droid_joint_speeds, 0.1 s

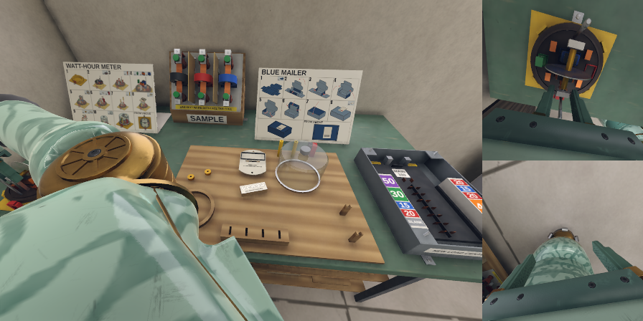R joints 28 23 -115 50 -161 26 -58, 167 -253 440, -1 0 -100, -63 -78 0, 110. L joints 99 114 99 27 -68 -102 -55, -287 722 965, 1 0 -100, 81 -58 0, 31. Torso joints 329. Base. Head 58 44. Camera 112 70 1369, 38 61 -69, 85 -52 0

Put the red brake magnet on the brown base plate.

[0.00, 0.00, 0.00, 0.00, 0.00, 0.00, 0.00, 0.00, -0.08, -0.02, 0.02, 0.03, 0.06, -0.06, 0.01, 0.72, 0.000, 0.000, 0.000, 0.00, 0.00, 0.00]
